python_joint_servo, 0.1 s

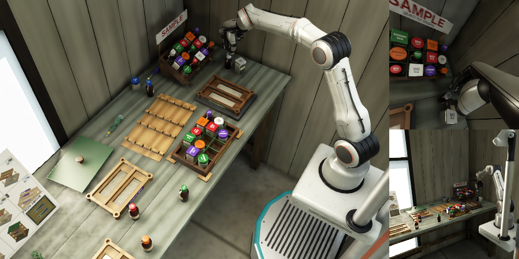R joints 23 33 77 -28 42 17, 745 -316 127, -2 1 -100, 76 -65 -2, 26, tips 22 43 176, 34 90 178, 9 91 178, -14 57 94, -30 56 84. Torso joints 447. Base. Camera 104 950 1288, 35 -52 -78, -84 -55 -1
arm.servo_j([0.408, 0.570, 1.350, -0.490, 0.738, 0.293])
arm.gripper.move(0.026)
arm.move_thumb(0.022, 0.043, 0.176)
arm.move_index(0.034, 0.090, 0.178)
arm.move_middle(0.009, 0.091, 0.178)
arm.move_ring(-0.014, 0.057, 0.094)
arm.move_little(-0.030, 0.056, 0.084)
torso.move(0.447)
base.move(0.000, 0.000, 0.000)

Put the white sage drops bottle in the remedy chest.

arm.servo_j([0.420, 0.594, 1.346, -0.470, 0.687, 0.286])
arm.move_thumb(0.021, 0.043, 0.176)
arm.move_index(0.034, 0.089, 0.178)
arm.move_middle(0.009, 0.090, 0.178)
